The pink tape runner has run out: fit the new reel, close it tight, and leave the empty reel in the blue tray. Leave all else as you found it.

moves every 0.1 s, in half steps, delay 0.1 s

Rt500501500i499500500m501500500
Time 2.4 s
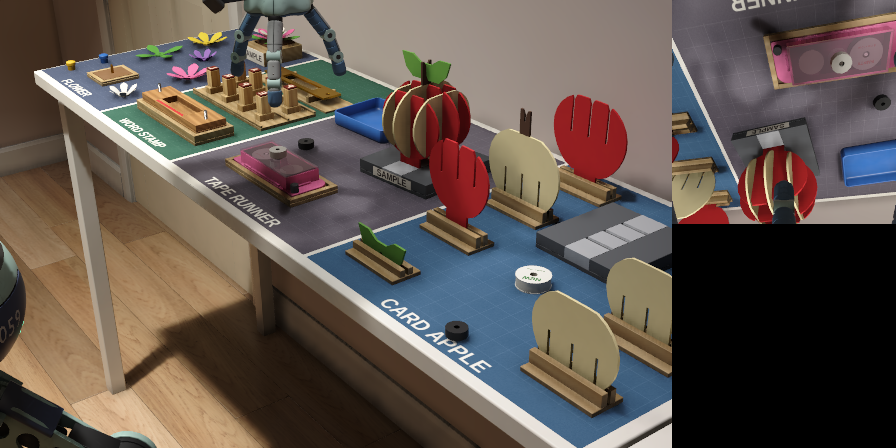C527 R479606576501600501509499600142t500418647i571541647m429541647e407509540

R488506504500512500500t500512500i490494500m510494500
R466514509499530502500
R442522519499550502500t500510499i491495499m509495499
R422530526498568499500t500507499i491495499m509495499
R410534528498578499500t500506500i490495500m510495500
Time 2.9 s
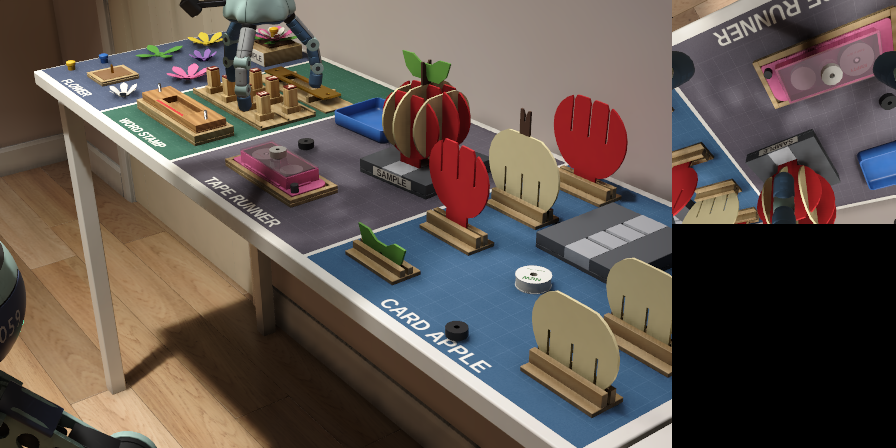C527 R470609579500600500537500593121t500431647i559534647m441534647e404508540

R408534529500580500500t500505500i490494500m510494500
R420530525502570501500t500506500i489494500m511494500
R440524518502554501500t500507500i490494500m510494500
R465514511500534500500t500508500i490494500m510494500
R485506505499514502500t500509500i496497500m504497500
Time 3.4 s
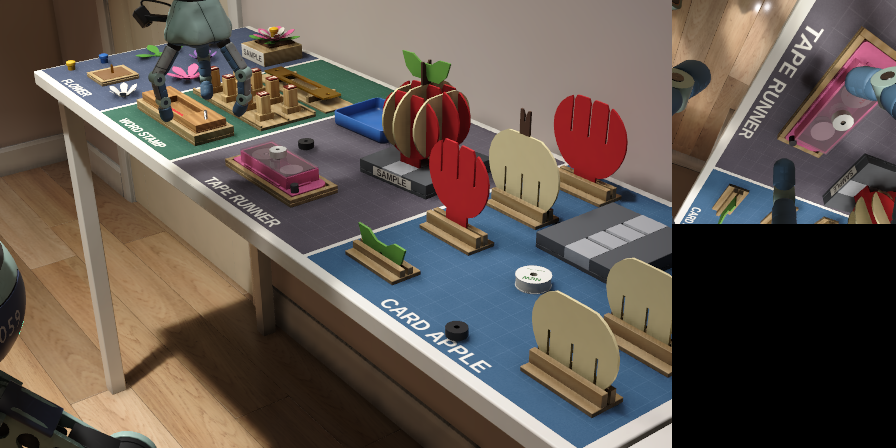C527 R449617585501600500583500555090t500442646i543525647m457525647e396505538

Rt500509500i496497500m504497500
Rt500509500i497498500m503498500
Rt500501500
Rt500510499i484491497m516491497
Rt500502500i498499500m502499500
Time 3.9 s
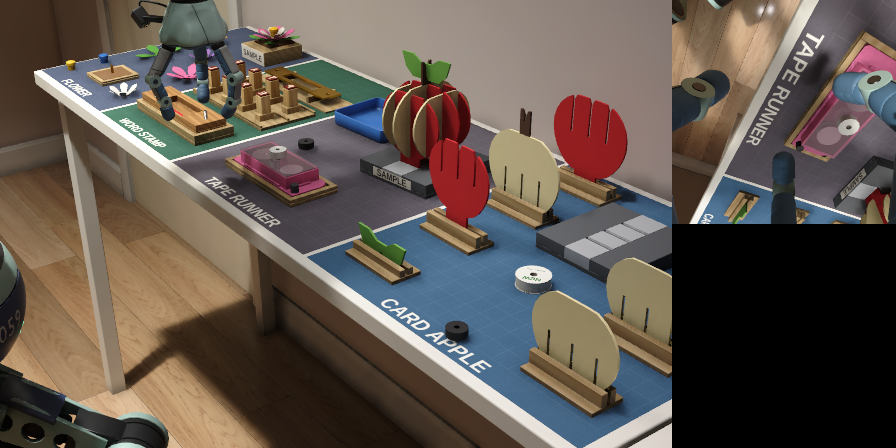C527 R448618585500600500585500552073t500452646i537521647m463521647e396505538

Rt500514498i486492497m514492497 B505501501
Rt500500501i507504501m493504501 B517504504
B533509509
Rt500495501 B545512512
R506502502 B550513513
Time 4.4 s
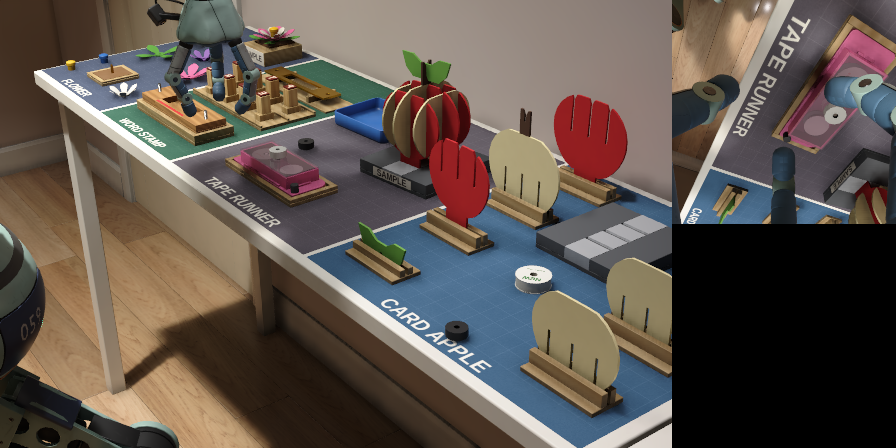C527 R457618588500600500584500554065t500458647i535520646m465520646e403505539

B548513512
B538510510
B524507506
B509502502
hold
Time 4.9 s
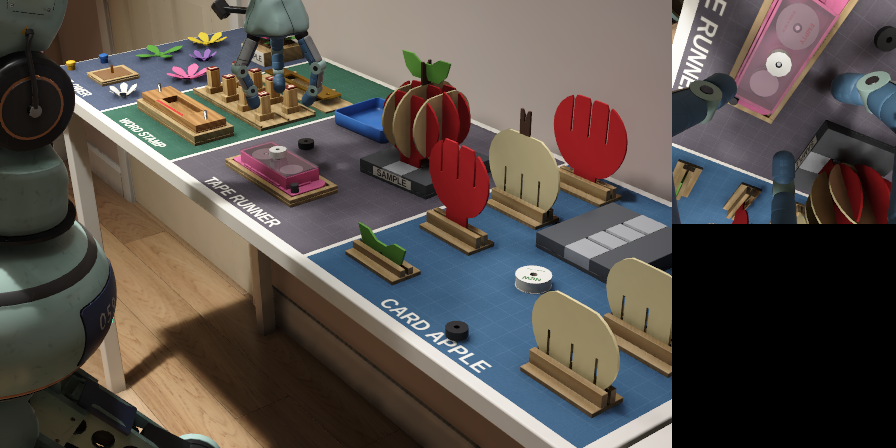C527 R477618595499600500582501557069t500457647i537521646m463521646e426505544

hold
hold
hold
hold
hold
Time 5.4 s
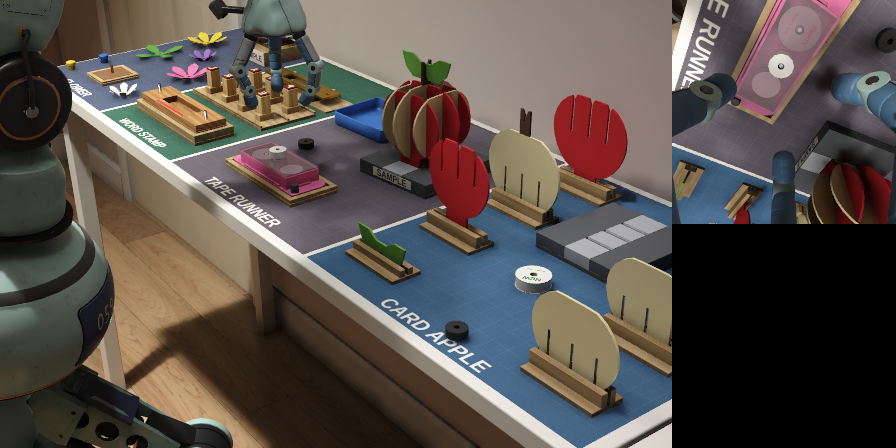C527 R475618594500600500582500557069t500457647i537521646m463521646e425505544

R500504500500538500500t500509500i493496500m507496500
R500510500500574500500t500512500i490494500m510494500
R498512499498588499500t500512500i490494500m510494500
R498510499498590499500t500506500i494497500m509495500
R498510499501588498500t500505500i496498500m504498500
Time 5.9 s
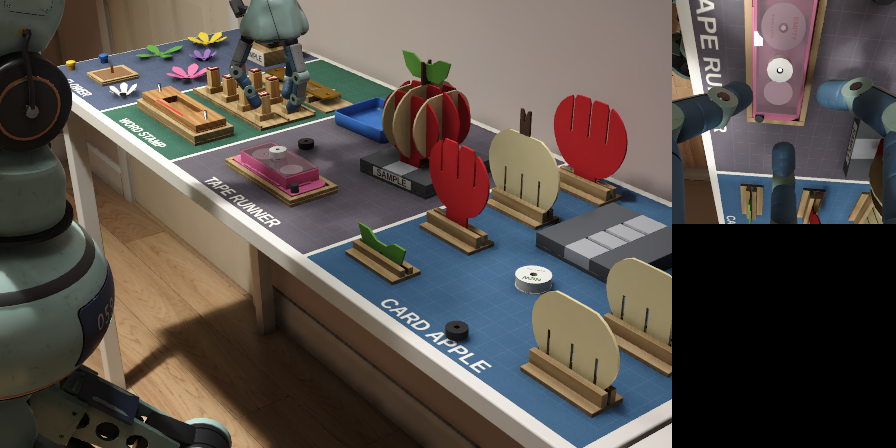C527 R475620594500600499600501508047t500469647i528516647m472516647e426505545

R498512499501590498500t500504499i496498499m504498499
R500510500498588499500t500514495i484491494m515492494
R500510500498590499500t500505498i495497498m506497498
R500510500500588500500t500497502i502501502m497502502
R499510497501588498500t500493503
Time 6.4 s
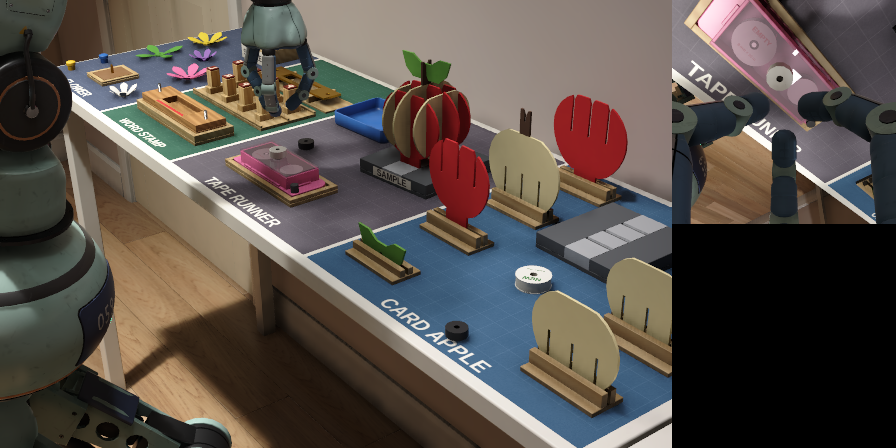C527 R475623594500600500572500431024t500480644i517510644m483510644e427506546

R499510497499588497500m495503502
R498512499498590499500
R499512502500588500500
R500510500500588500500
R498510499498590499500
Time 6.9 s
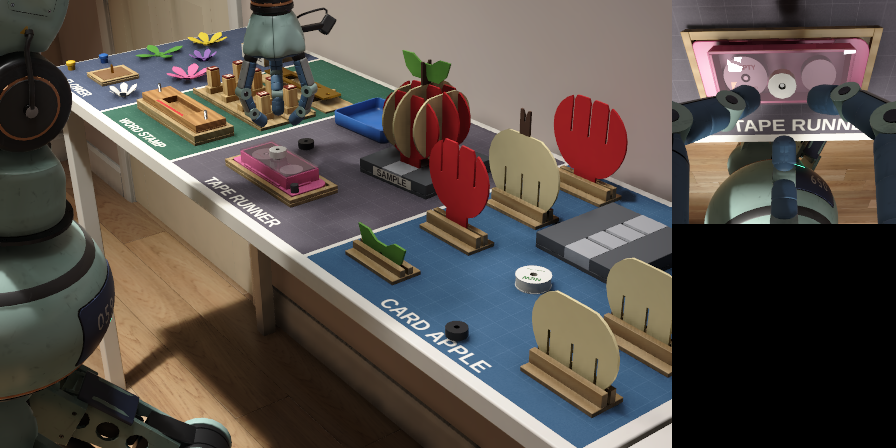C527 R475626594499600500497500400037t500474647i523513647m477513647e429506547

R498510499499584497500
R500506500501550498500
R500502500500516500500
hold
R500500500500500500500
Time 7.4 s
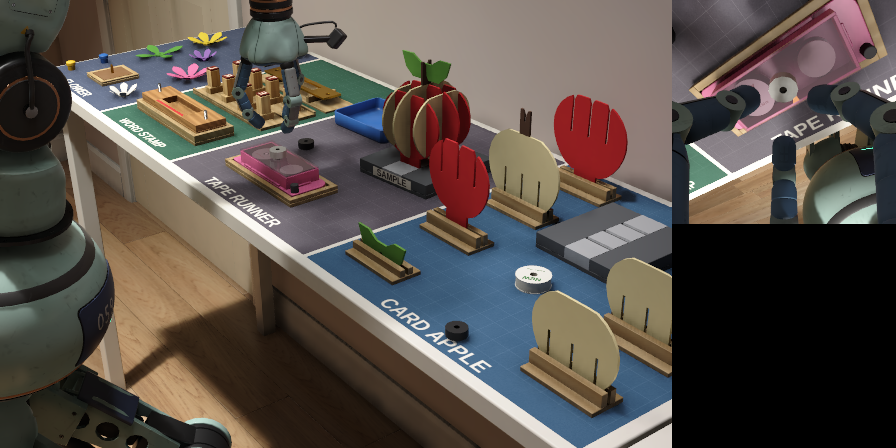C527 R475627594500600500451500413037t500474647i523513647m477513647e430507548

R500502500
R497516501500496500500
R496530500500494500500
R497536501500494500500
R498536499
R498534499
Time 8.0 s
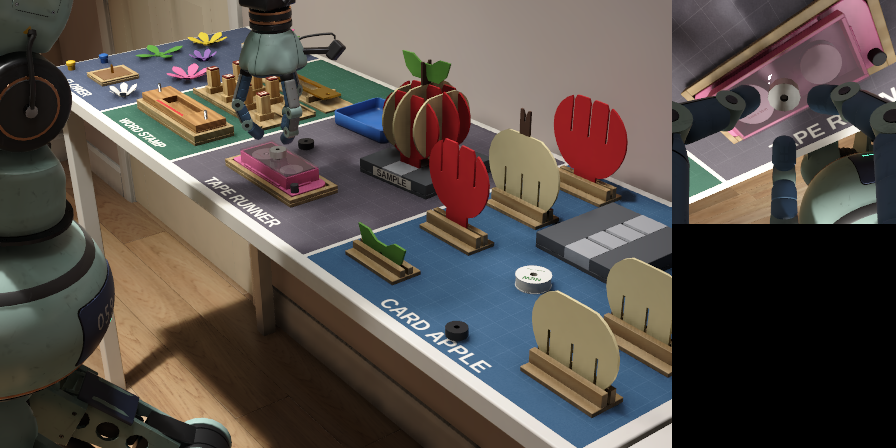C527 R474633594500600500453500412037t500474647i523513647m477513647e432508550

R500530500
R500518500
hold
hold
hold
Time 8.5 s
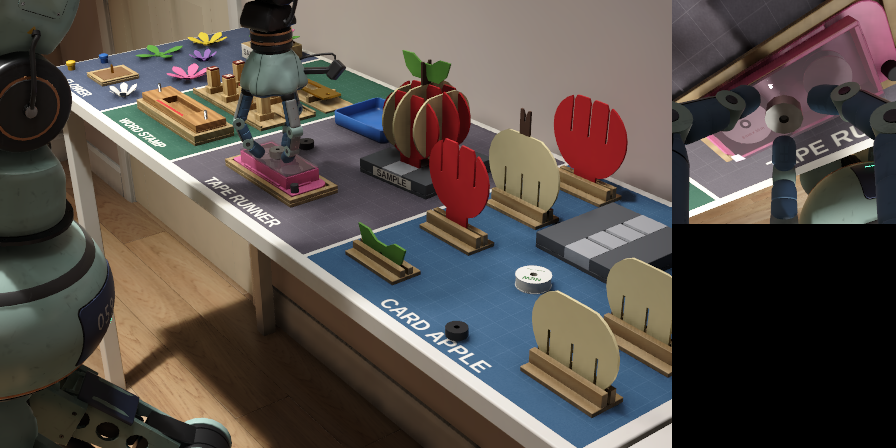C527 R474639594500600500454500411037t500474647i523513647m477513647e436510553

Rt500505500i495497500m504497500
hold
Rt500505500i495497500m504497500
Rt500505500i495497500m505498500
Rt500505500m505498500
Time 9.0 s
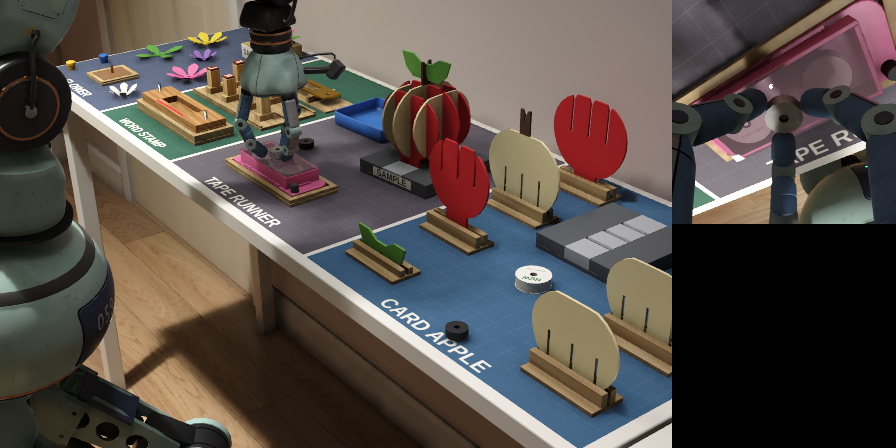C527 R474639594500600500454500411026t500479647i518510647m481511647e436510553

Rt500503499i495497498m504498499
Rt500509495i487492492m512493493
Rt500513493i482489489m516490490
R500500500500476500500t500511494i485491491m513492492
R500500500500432500500t500513494i483490490m515491491
R499500502502400501500t500515492i481488488m518490489
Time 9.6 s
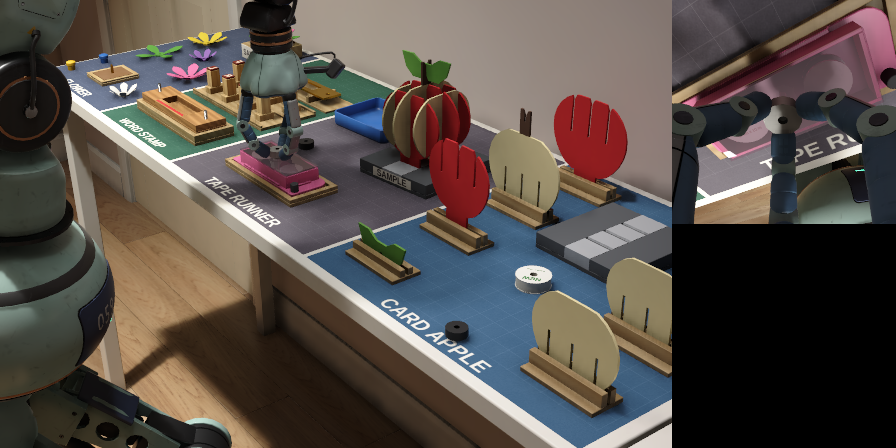C527 R474639594500600500467500406019t500482646i515509646m484509646e436510553

R499498502502390501500t500517491i479487486m521489487
R500498500500390500500t500519490i476485483m523487484
R500498500499388502500t500521488i474483480m526485481
R500500500501388503500t500522487i473483479m527485480
R500500500502390501500i473483480
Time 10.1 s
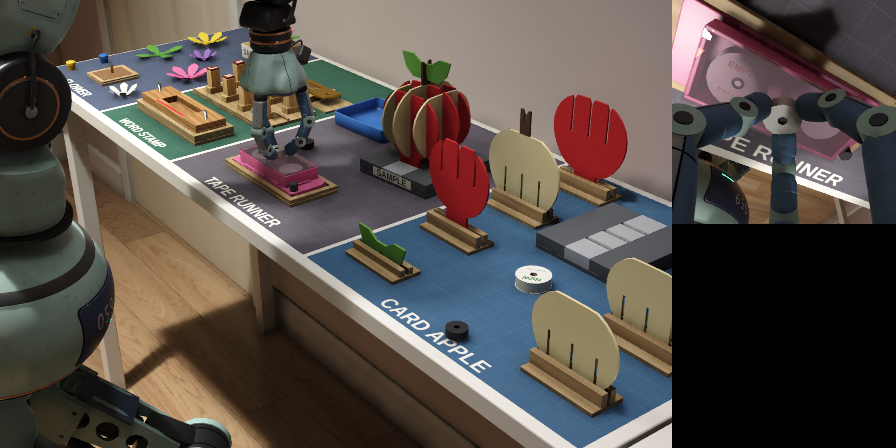C527 R474639594500600500563500422018t500483645i514509645m485509645e436510553

R500498500502388501500m527485481
R500498500500388500500
R500498500499388502500
R500498500499388502500
R500500500502390501500
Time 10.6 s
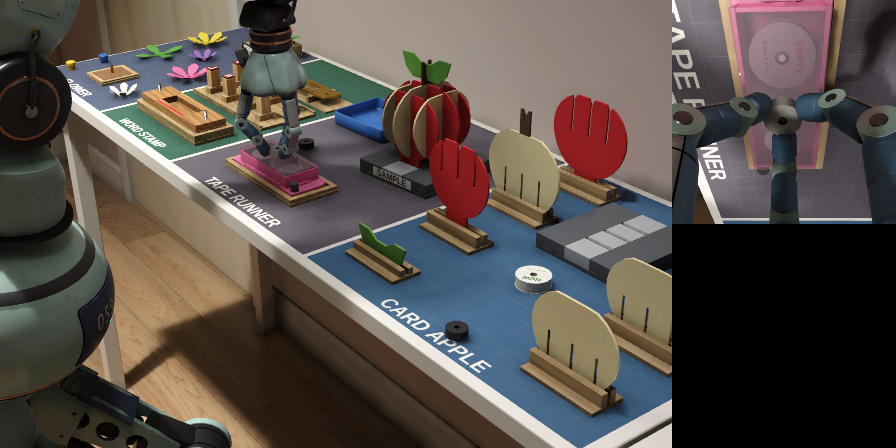C527 R474639594500600500599500515018t500483645i514509645m485509645e436510553

R500500500502388501500
R500498500499388502500
R500498500499390502500
R500500500502388501500
R500500500502390501500
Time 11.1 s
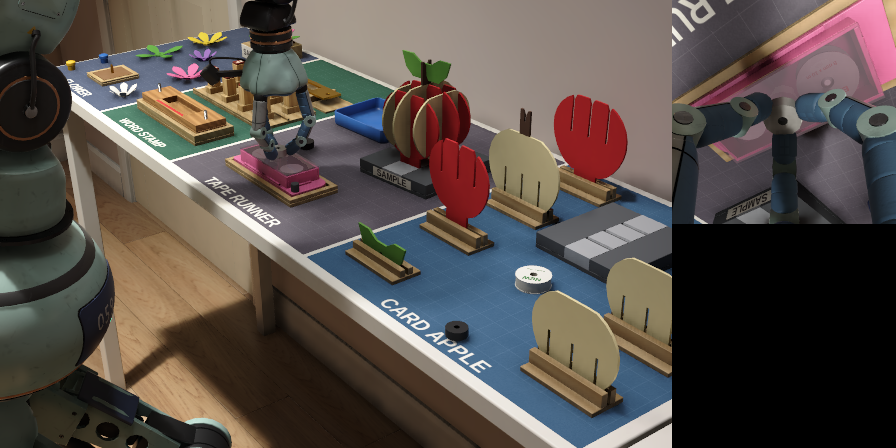C527 R474639594500600500536500593018t500483645i514509645m485509645e436510553

R500498500500390500500
R500498500500390500500i474482480m526484481
R500498500499390502500
R500498500499388502500
R500500500502388501500
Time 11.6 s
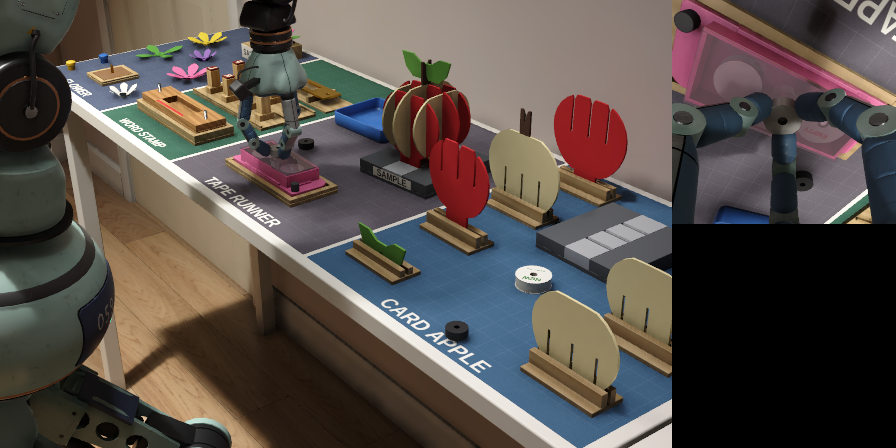C527 R474639594500600500438500578018t500483645i514508645m485509645e436510553

R500500500502390501500
R500498500500388500500
R500498500500388500500
R500498500502390501500
R500498500501390503500
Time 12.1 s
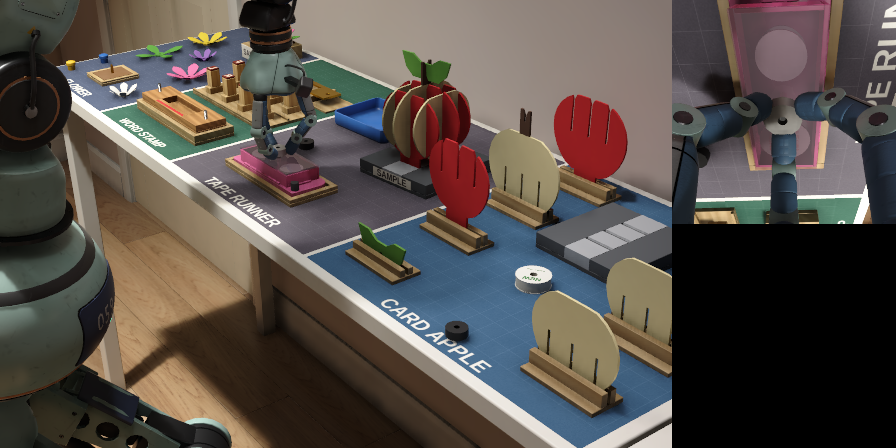C527 R474638594500600500401500486018t500483645i515508645m485509645e436510553

R500500500500414500500
R500500500500458500500
Rt500520489i476484484m524486484
Rt500515492i482487489m518489489
hold
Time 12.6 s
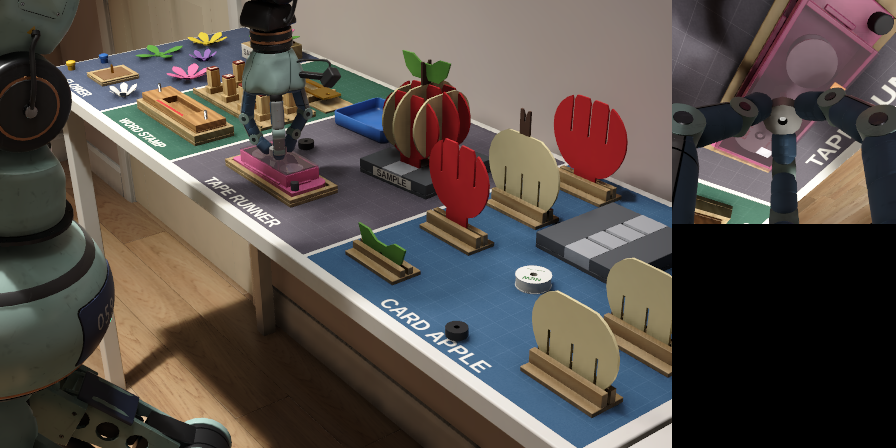C527 R474638594500600500420500440018t500483645i515508646m485509645e436510553

R500500500500502500500t500508496i490493495m510494495
R500500500500506500500t500501500i499500500m501500500
R500498500500510500500t500498500i501501500m498501500
R500498500500516500500t500497500i503502500m497502500
R500500500500538500500t500494500i506503499m494503500
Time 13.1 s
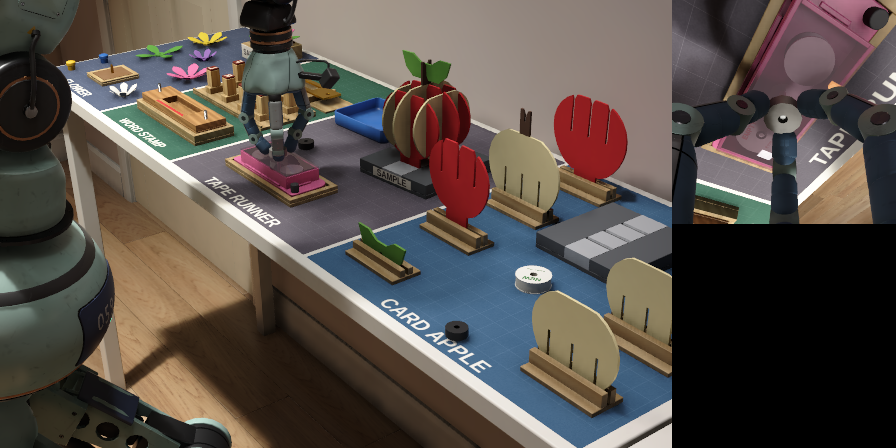C527 R474638594500600500416500445023t500480646i517509647m483510646e436510553

R500500500500574500500t500494500i506504499m494503500
R500500500498598499500i504503500
R500500500499608497500i502502501m498501501
R499500502499608497500t500499501
R500500500500608500500
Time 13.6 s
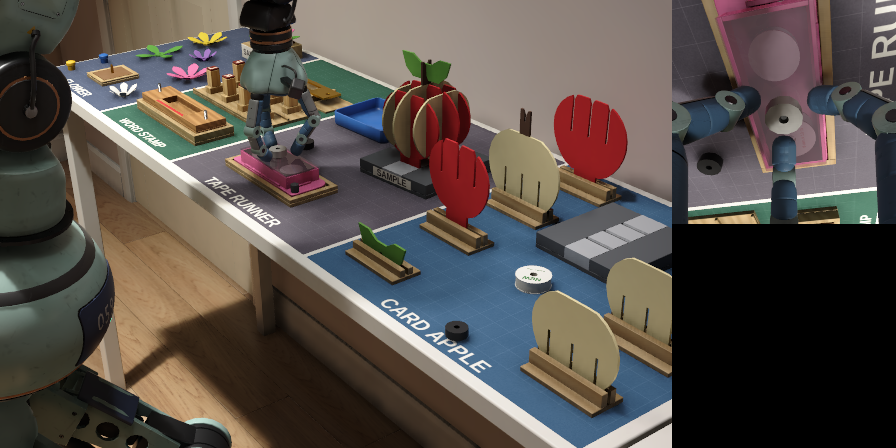C527 R474638594500600500402500521037t500474646i523513646m477513646e436510553

R500500500500606500500
R500500500498606499500
R500500500498608499500
R500500500500608500500
R500500500501608498500
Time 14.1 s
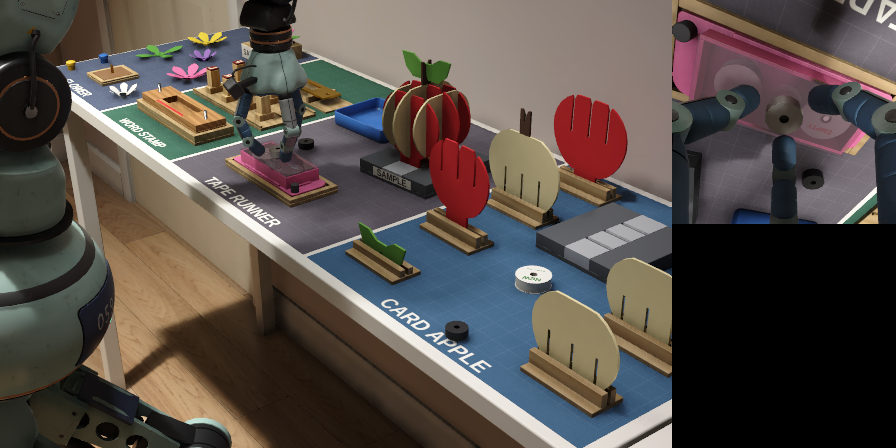C527 R474638594500600500465500594037t500473647i523513647m477513647e436510553

R500500500499610497500
R500500500498608499500
R500500500500610500500
R500500500500608500500
R500500500500606500500
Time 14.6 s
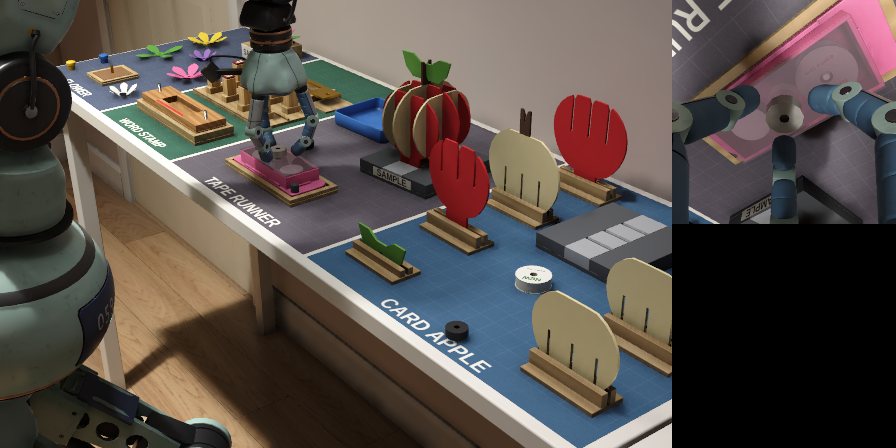C527 R474638594500600500562500578037t500473647i523513647m477513647e436510553

R500500500498608499500
R500500500498608499500
R500500500499608497500
R500500500501608498500
R500500500501610498500
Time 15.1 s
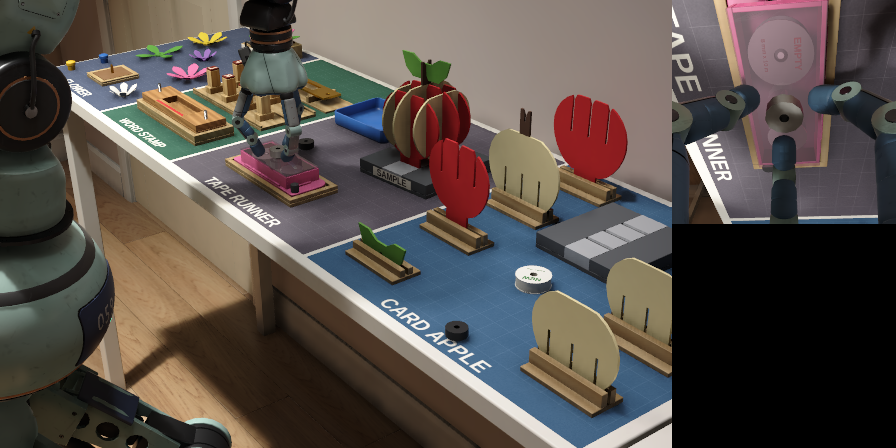C527 R474638594500600500599500489037t500473647i523513647m477513647e436510553

R500500500498608499500
R500500500498582499500
R500500500500540500500
hold
hold
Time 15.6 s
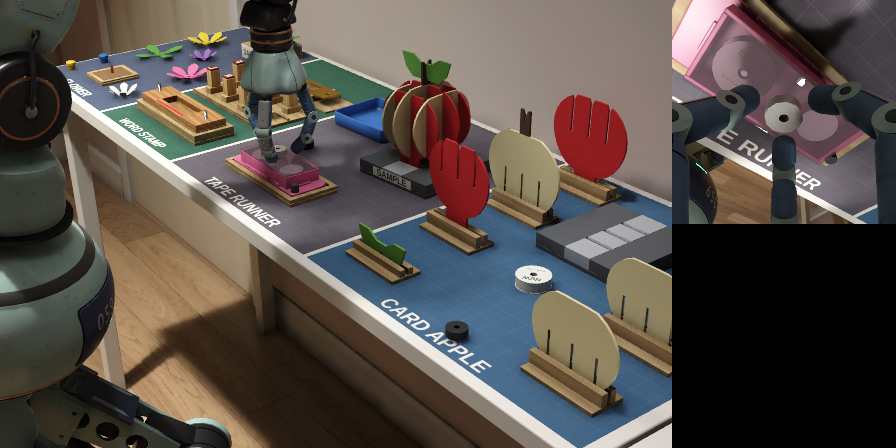C527 R474638594500600500570500429037t500473647i523513647m477513647e436510553

R500500500500500500500t500506500i496497500m504497500
hold
Rt500506500i496497500m505497500
Rt500506500i495498500m505497500
Rt500506500i495498500m505498500
Rt500500499i495498500m505497500
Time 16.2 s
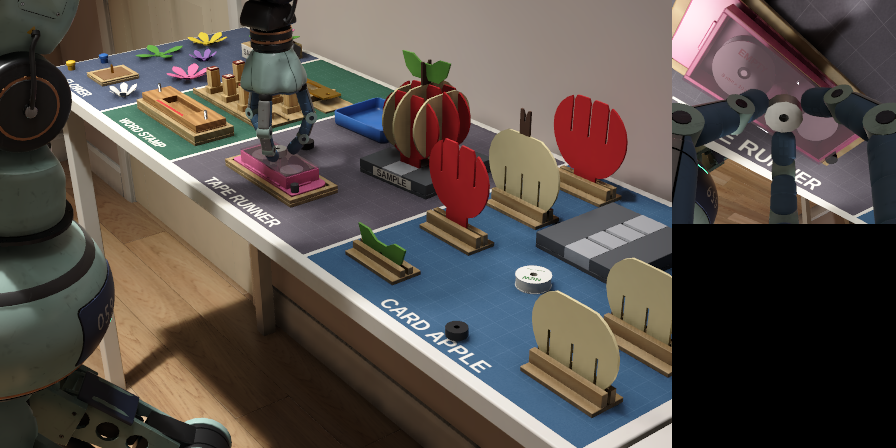C527 R474638594500600500570500429025t500480647i518510647m482510647e436510553

Rt500504498i496498498m504498498
Rt500510495i489493494m511493494
Rt500517493i482489489m518490489
Rt500518491i480489487m520489487
R500500500500492500500t500512495i486493493m514492492
R500500500500454500500
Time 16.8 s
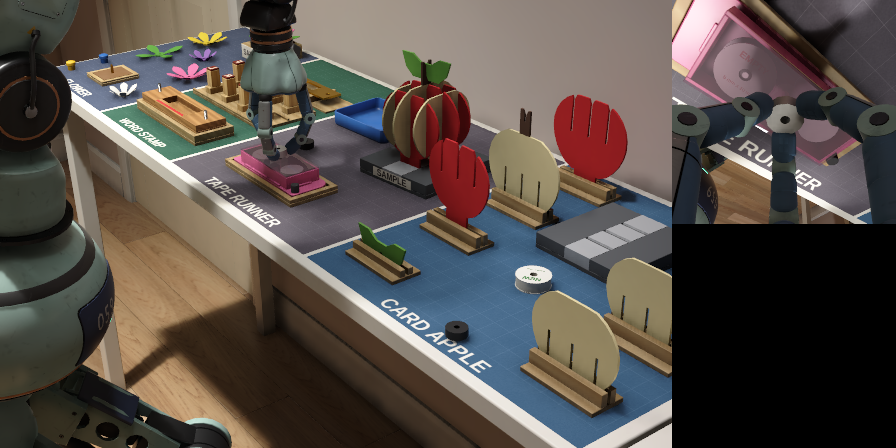C527 R474638594500600500570500429019t500483646i516509646m485509646e436510553

R500498500500412500500
R500498500502392501500i487492493m515492492
R500500500502390501500t500513494i485491492m517491491
R500500500502390501500t500515493i483489490m519489489
R502498501500390500500t500516492i481489489m521488488
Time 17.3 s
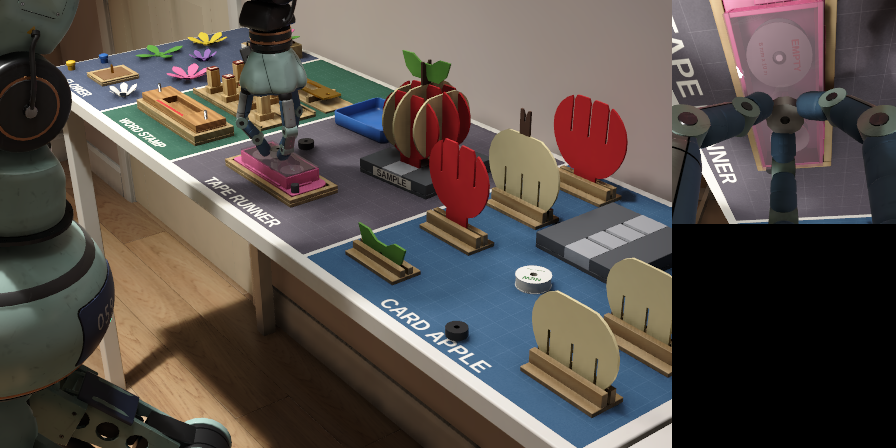C527 R474638594500600500600500506019t500483646i515509646m484509647e436510553

R502498501500390500500m521488487
R500500500499390502500
R500500500501388503500i482489489
R500500500502388501500
R502498501502388501500
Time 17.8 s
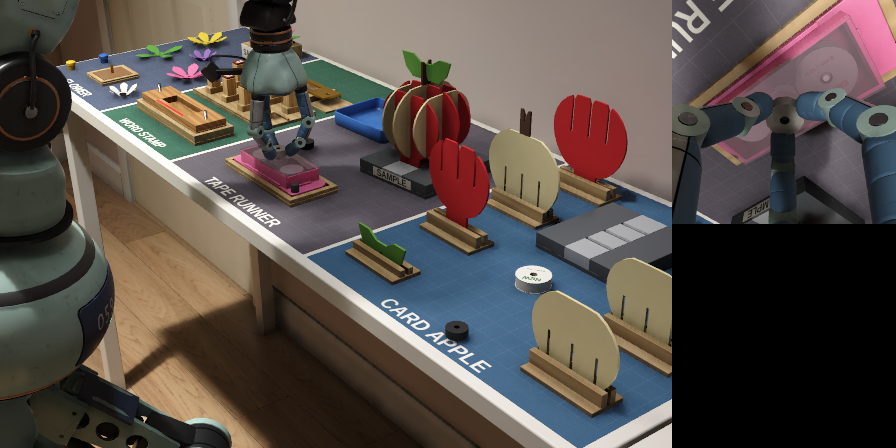C527 R474638594500600500545500589019t500483646i515509646m484508646e436510553

R499498502500390500500
R500500500500390500500
R500500500499390502500
R500500500499390502500
R499500502502390501500
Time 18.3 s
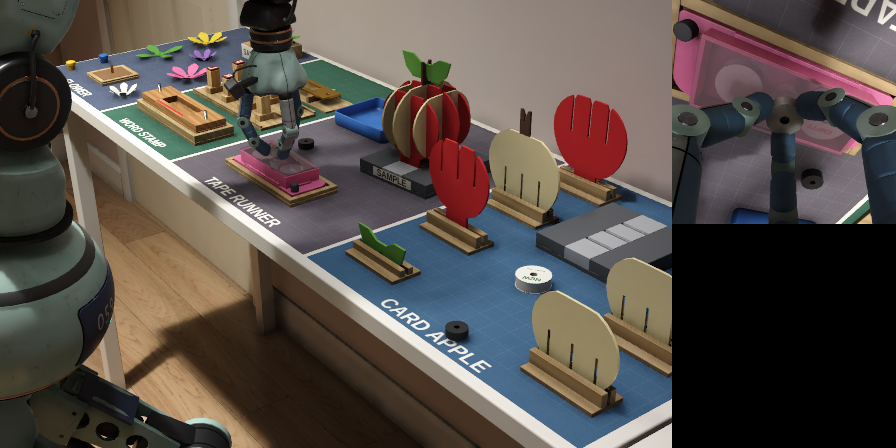C527 R474638594500600499446500584019t500483646i515509646m484508646e436510553

R499498502502390501500
R500498500501390503500
R498500499499390502500
R498500499500390500500
R499498502502390501500
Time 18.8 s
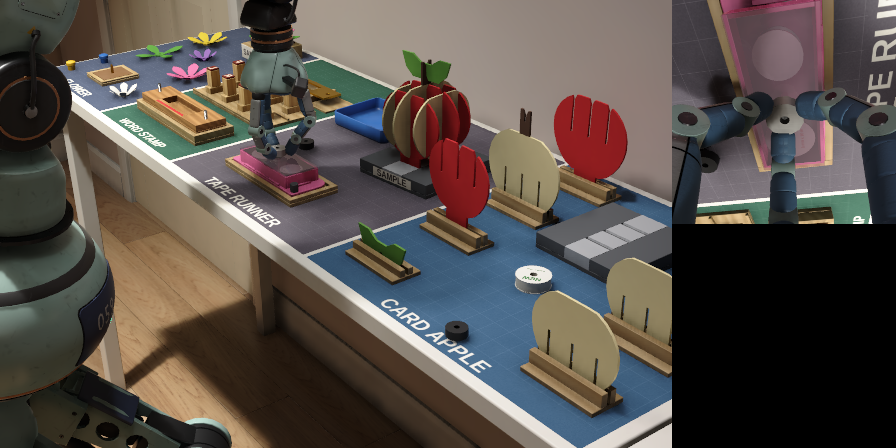C527 R474638594500600499400500496019t500483647i515508646m484508646e436510553

R500500500502398501500
R500500500500436500500
R498500499500478500500
Rt500514493i484492491m518490489
R500498500t500511495i487493493m515492492
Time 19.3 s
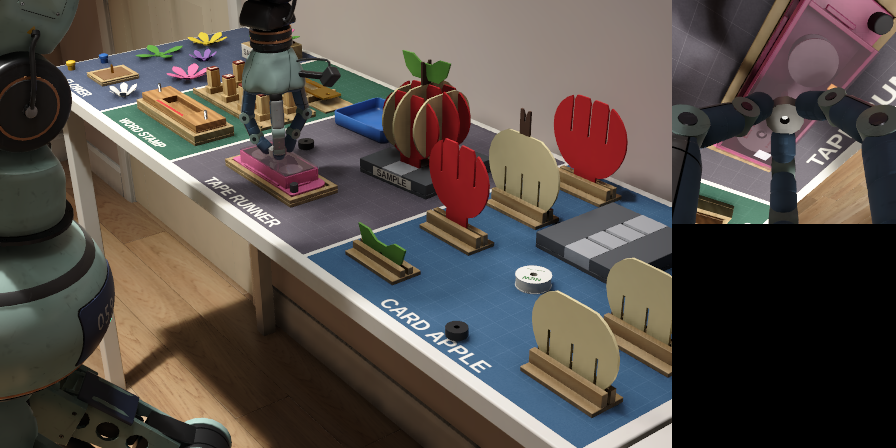C527 R474638594500600500420500441019t500483646i515509646m484508646e435510552

Rt500509496i490495495m511494494
R500500500500504500500t500503499i496498499m504498499
R500500500500508500500t500499500i501500500m499500500
R500500500500512500500t500497500i502501500m498501500
R500500500500522500500t500495499i504502499m496502499
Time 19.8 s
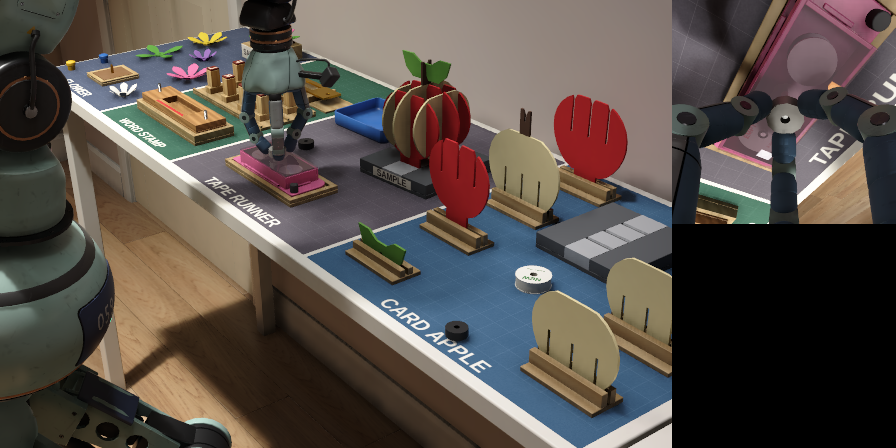C527 R474638594500600500417500444022t500482647i517510647m483510647e435510552

R500500500498556499500t500491499i507504499m493504499
R500500500498590499500t500493500i506504500m494503500
R500500500500604500500i503502500m497502500
R500500500500610500500
R500500500498610499500
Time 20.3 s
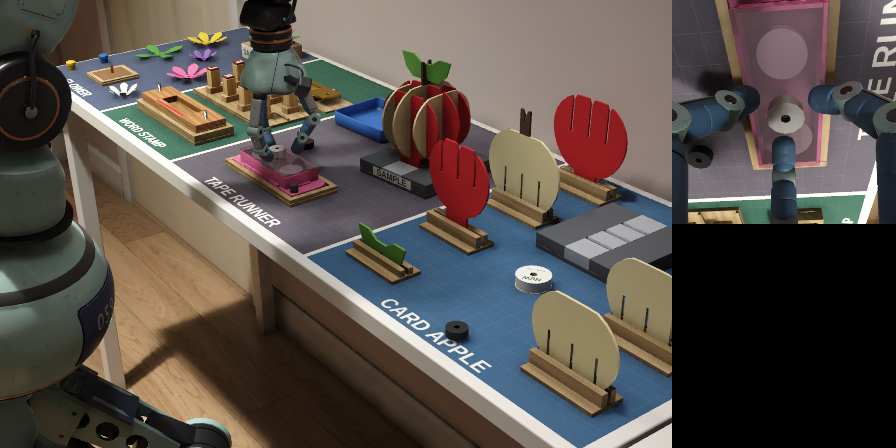C527 R474638594500600500400500510038t500473646i523513646m477513646e435510552

R500500500498608499500
R500500500501606498500
R500500500501610498500
R500500500498608499500
R500500500498608499500
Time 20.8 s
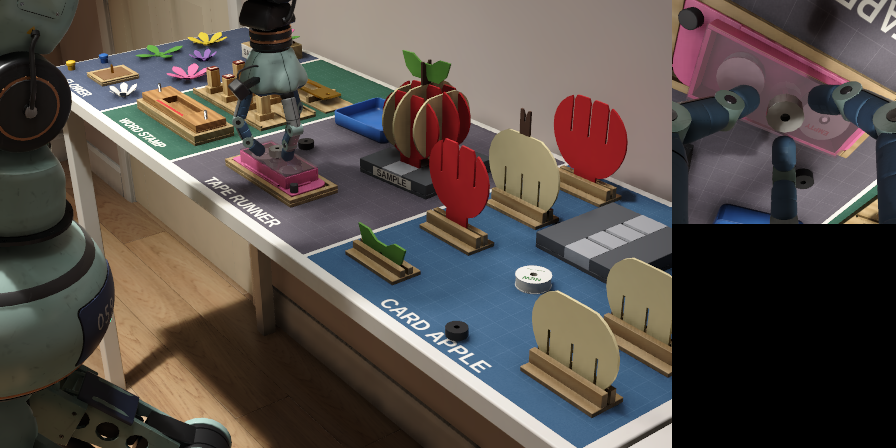C527 R474638594500600500456500590038t500473646i523513646m477513646e435510552

R500500500500608500500
R500500500500608500500
R500500500500610500500
R500500500498608499500
R500500500498606499500
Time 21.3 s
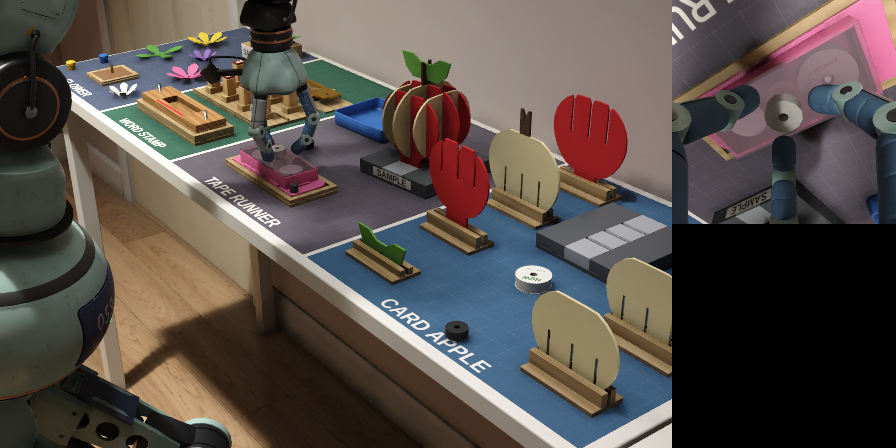C527 R474638594500600500554500584038t500473646i523513646m477513646e436510552

R500500500501606498500
R500500500501608498500
R500500500498608499500
R500500500498610499500
R500500500501608498500
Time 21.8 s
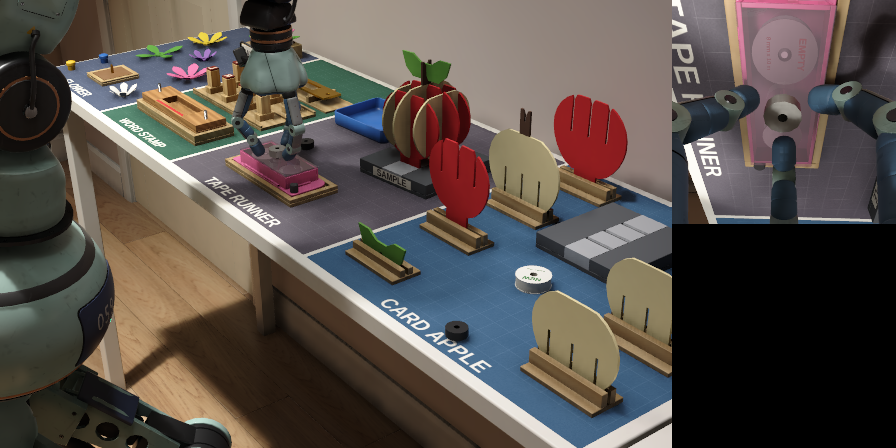C527 R474638594500600499600500499038t500473646i523513646m477513646e436510553

R500500500501608498500
R500500500500600500500
R500500500500564500500
hold
hold
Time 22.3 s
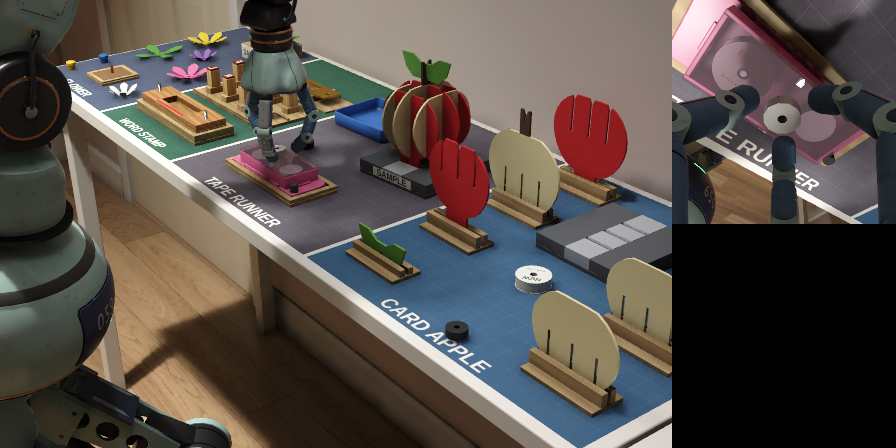C527 R474638594500600500570500429038t500473646i523513646m477513646e435510552

hold
Rt500505500i497498500m503498500
hold
Rt500505500i497498500m503498500
Rt500505500i497498500m503498500
Rt500505500i497498500m503498500
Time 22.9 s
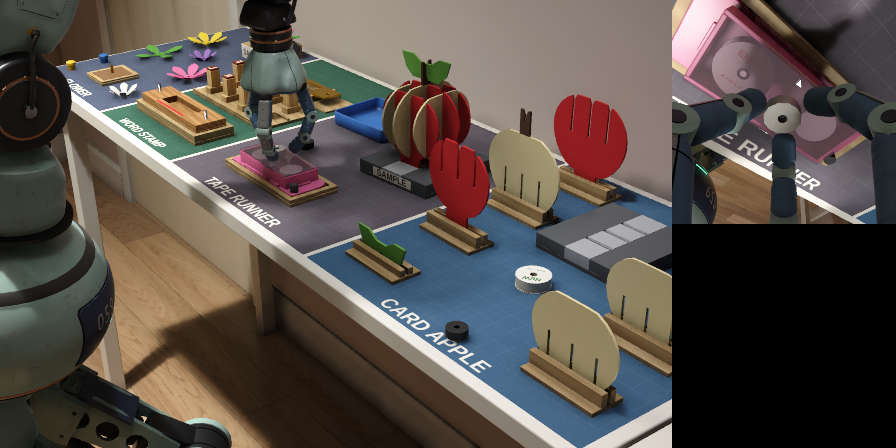C527 R474638594500600500570500429029t500479646i520511646m480511646e435510552

Rt500500501i497498500m503498500
Rt500499500i496498501m504498501
R500500500m504498500
Ri496498500m499501500
Rt500502499i498499499m502499499
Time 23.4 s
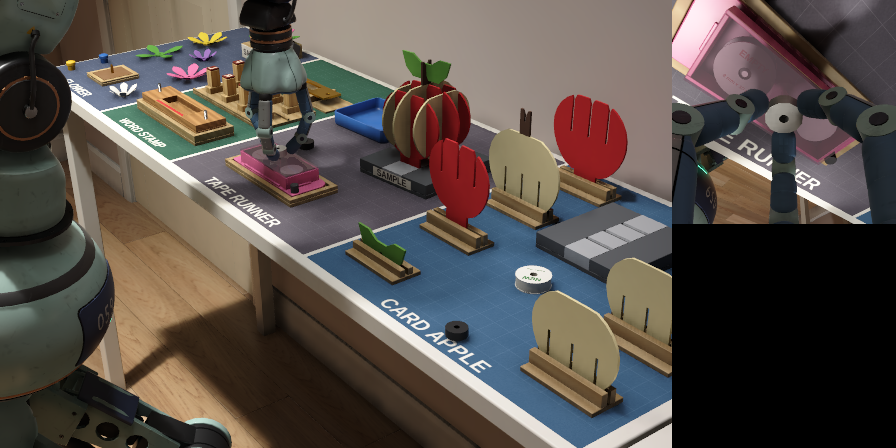C527 R474638594500600500570500429022t500480646i516509647m483510647e435510552

Rt500508497i491495495m510494495
Rt500513495i485492492m517491492
R500500500500476500500t500510496i487493493m514493493
R500500500500432500500t500511495i485492492m515492492
R500500500500402500500
R500498500499390502500t500511495m516492492
R500498500499390502500t500513494i483490490m518491490
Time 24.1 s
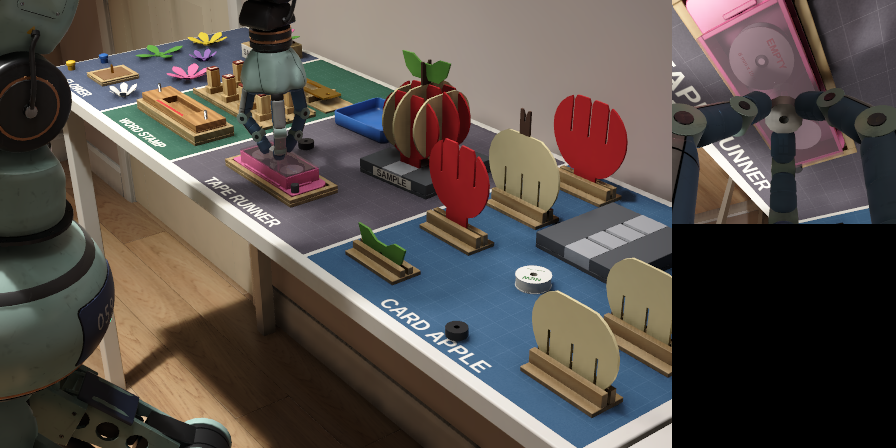C527 R474638594500600500597500475019t500482646i515508646m484509646e435510552

R500500500502390501500t500514493i481489488m520490488
R500500500502388501500t500515493i480489488m521489488
R500498500499388502500
R500498500499386502500
R500500500502388501500
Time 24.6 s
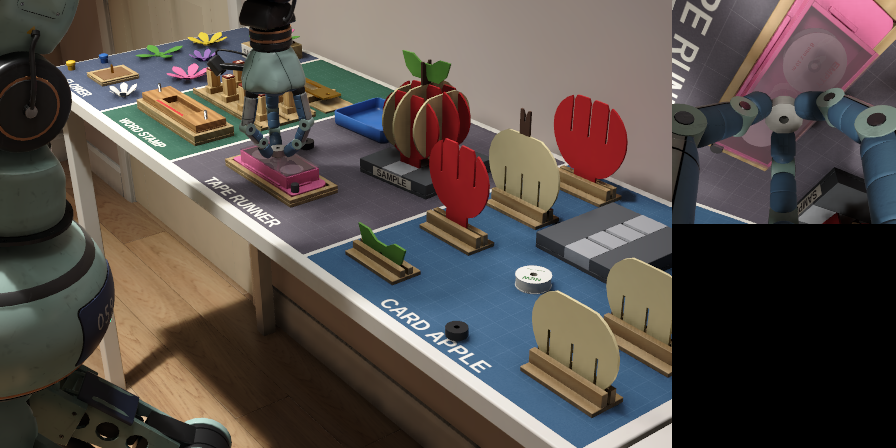C527 R474638594500600499570501571019t500482646i515508646m484508646e435510552

R500500500502392501500
R500498500500390500500
R502498501500390500500
R500500500499388502500
R500500500499390502500
